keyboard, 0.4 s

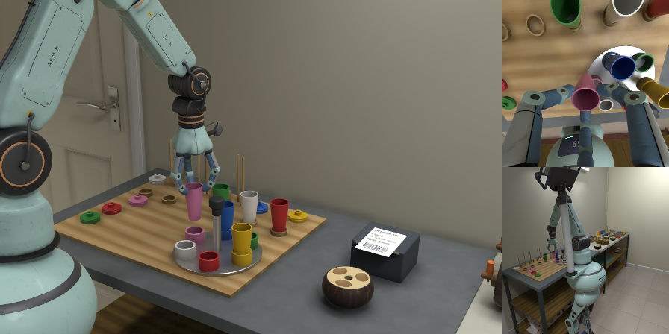R -133 538 1320, 1 100 2, 35 1 -94, 38, tips 0 -26 146, 24 13 146, -24 14 146. Base. Camera 683, 0 35 94, 100 -1 0

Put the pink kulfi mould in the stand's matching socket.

> d2 f1 s33 x15 index -1 0 0 middle 0 -1 -1
